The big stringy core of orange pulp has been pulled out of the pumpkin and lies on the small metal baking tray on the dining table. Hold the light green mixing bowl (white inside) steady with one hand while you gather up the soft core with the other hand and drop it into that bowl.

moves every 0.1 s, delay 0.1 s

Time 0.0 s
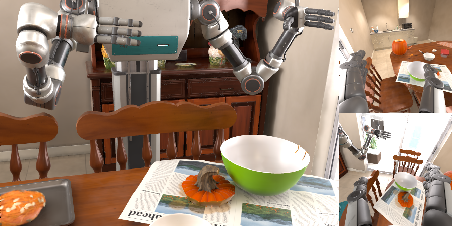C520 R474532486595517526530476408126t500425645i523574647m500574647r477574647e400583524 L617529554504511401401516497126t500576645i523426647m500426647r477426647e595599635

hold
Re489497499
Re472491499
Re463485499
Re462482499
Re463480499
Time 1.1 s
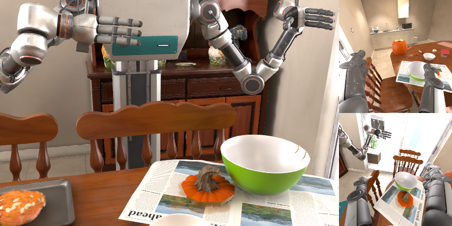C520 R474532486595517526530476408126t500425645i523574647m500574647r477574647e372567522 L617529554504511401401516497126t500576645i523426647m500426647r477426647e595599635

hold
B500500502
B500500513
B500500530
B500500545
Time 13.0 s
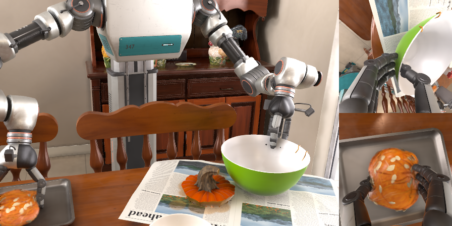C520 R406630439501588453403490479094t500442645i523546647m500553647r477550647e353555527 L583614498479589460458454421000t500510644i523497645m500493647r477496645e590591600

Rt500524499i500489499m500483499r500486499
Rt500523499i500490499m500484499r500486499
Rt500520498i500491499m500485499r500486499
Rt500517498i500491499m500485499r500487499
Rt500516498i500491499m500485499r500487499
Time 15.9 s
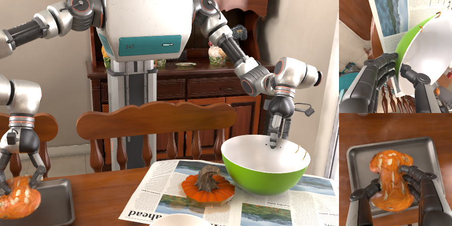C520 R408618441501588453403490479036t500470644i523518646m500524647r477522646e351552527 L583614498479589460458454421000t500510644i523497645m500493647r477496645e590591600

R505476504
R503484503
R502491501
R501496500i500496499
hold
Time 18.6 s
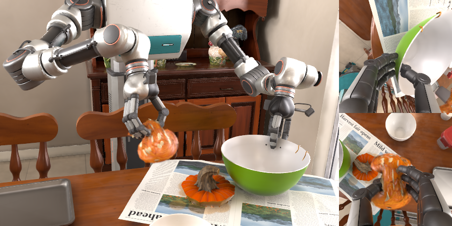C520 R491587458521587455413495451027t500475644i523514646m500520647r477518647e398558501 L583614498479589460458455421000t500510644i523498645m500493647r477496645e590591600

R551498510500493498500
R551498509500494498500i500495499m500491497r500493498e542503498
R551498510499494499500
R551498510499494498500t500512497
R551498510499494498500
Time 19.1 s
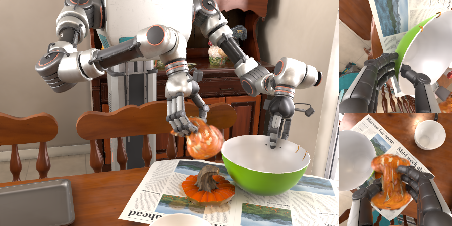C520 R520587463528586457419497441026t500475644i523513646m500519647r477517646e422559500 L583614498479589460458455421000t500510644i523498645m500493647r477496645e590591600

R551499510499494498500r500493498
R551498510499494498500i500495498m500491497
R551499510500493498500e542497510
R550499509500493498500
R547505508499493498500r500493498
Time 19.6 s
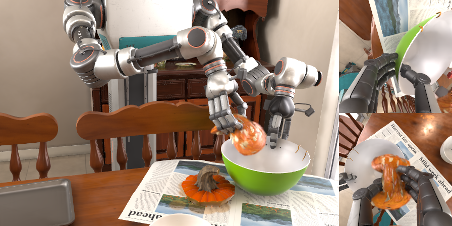C520 R549587469535585461427499432025t500476644i523513646m500518647r477516646e445556503 L583614498479589460458455421000t500510644i523498645m500493647r477496645e590591600

R543512507499493498500
R534520505
R524527503
R515532502
R508535500
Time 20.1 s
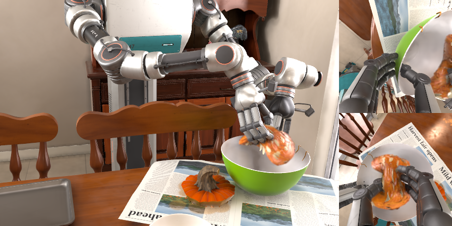C520 R568598472539584463432499427024t500476644i523513646m500518647r477516646e463555511 L583614498479589460458454421000t500510644i523498645m500493647r477496645e590591600

R503536499
R501534499500499499500
R501530499t500512497e502515509
R500524499
R500516500m500491498
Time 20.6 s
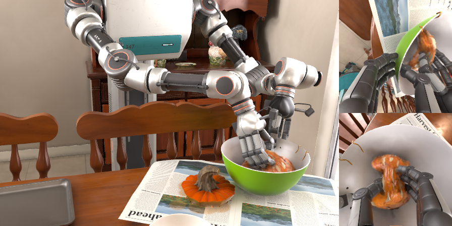C520 R570616472540584464433500426024t500476644i523513646m500518647r477515646e467562516 L583614498479589460458455421000t500510644i523498645m500493647r477496645e590591600

R500510500i500495498r500493498
R500505500e501498500 Lm500510495r500503499
R500501499t500512496i500495499m500491497e500497499
Rm500491497e500498499
Ri500495499r500493498
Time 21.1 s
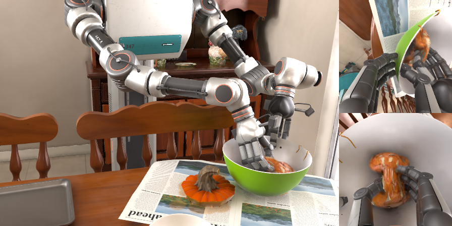C520 R570620472540584463433500426022t500477644i523512646m500517647r477515646e467563518 L583614498479589460458454421000t500510644i523497645m500494646r477497645e590590600

R500501500
R500500500t500503499i500504501m500500499r500502500
R500497500t500482503i500526504m500522503r500524503
R500496500t500465501i500539503m500536501r500539501
R500496500t500463499i500541499m500533500r500534500
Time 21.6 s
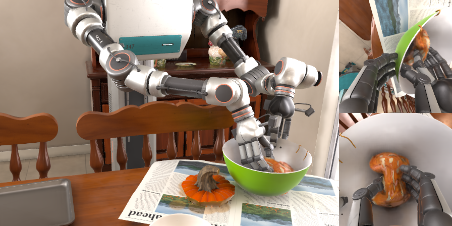C520 R570620472540584463433500426041t500470646i523525649m500528649r477528649e467563517 L583614498479589460458454421000t500510644i523497645m500494646r477497645e590591600

R500496500t500468496i500528497m500525497r500526497
R500496500t500485497m500514497
R499493501t500495499
R498489501
R497480502
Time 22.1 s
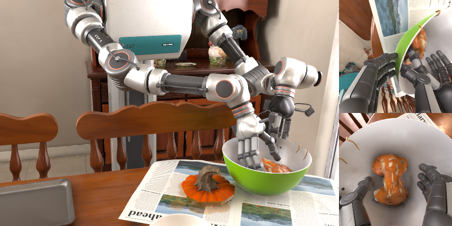C520 R570617472540584463433500426105t500437644i523560647m500560647r477560647e467562517 L583614498479589460458454421000t500510645i523497645m500494646r477497645e590591600

R497469504
R495463506
R492462507 Lt500491496i500503499m500508497r500502499
R489462511 Lt500496499i500501500m500503499r500501500
R485463515 Lt500501500i500499500m500499500r500499500
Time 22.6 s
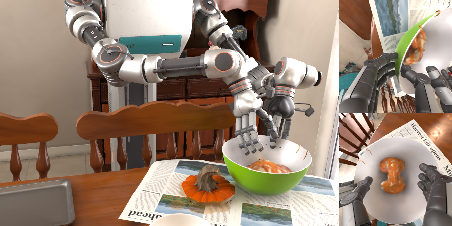C520 R567599475540584463432500426106t500437644i523560647m500561646r477561647e462557511 L583614498479589459458454421000t500510645i523497645m500493646r477497645e590591600

R481464518e483494489 Lt500501500r500499500
R478466522e482496490 Lt500502500i500498500m500498500r500498500
R478469522e483495491 L501496502t500502500i500497500m500498500r500497500
R480474519 L503489505t500504500i500495500m500495500r500494500
R485481514 L505478510t500511500i500487501m500490500r500487501
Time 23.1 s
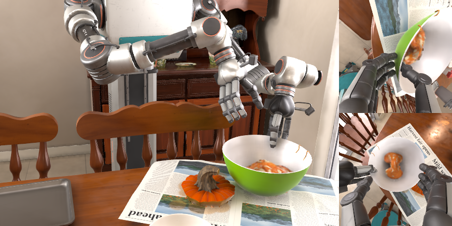C520 R556580485540584463432500426106t500437644i523560647m500561646r477561647e452554505 L583612499479589460458454421005t500514645i523494645m500491647r477494646e590590600

R491488509 L508469514t500518499i500482501m500485500r500482501
R496494504 L510463516t500521498i500482501m500485500r500483501
L510461517t500510499r500488500e513489501
L509464516t500502500e517485503
L507468514i500497500e524479506
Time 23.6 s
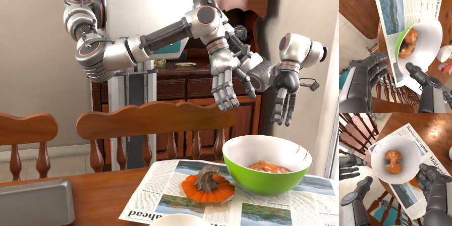C520 R552575489540584463433500426106t500437644i523560647m500561646r477561647e449552503 L587594507479589459458454422041t500533644i523474646m500474647r477474647e597586602

L505477511e521480506
L504486507t500498500e513487504
L502493503e506493502
hold
hold
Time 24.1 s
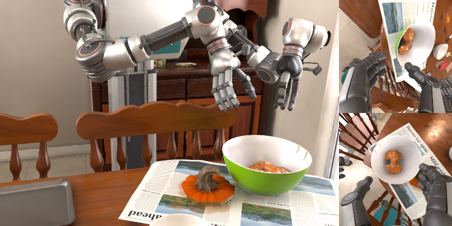C520 R552575489540584463433500426106t500437644i523560647m500561646r477561647e450552503 L590585511479589459458454421040t500530645i523472646m500472647r477472646e606578605

hold
R500500501
hold
hold
hold
hold
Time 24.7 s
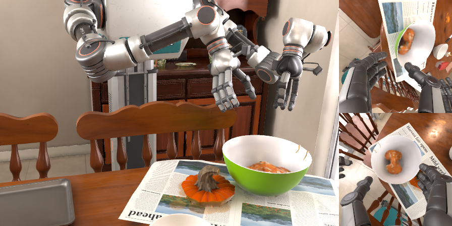C520 R552575489540584463433500426106t500437644i523560647m500561646r477561647e449552503 L590585511479589459458454421040t500530645i523472646m500472647r477472646e606578605

hold
hold
hold
hold
hold
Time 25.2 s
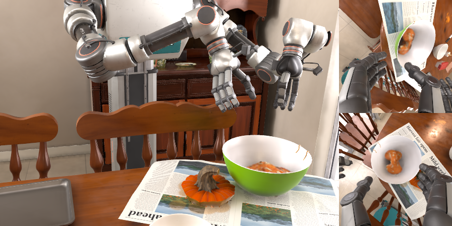C520 R552575489540584463433500426106t500437644i523560647m500561646r477561647e449552503 L590585511479589459458454421040t500530645i523472646m500472647r477472646e606578605

done
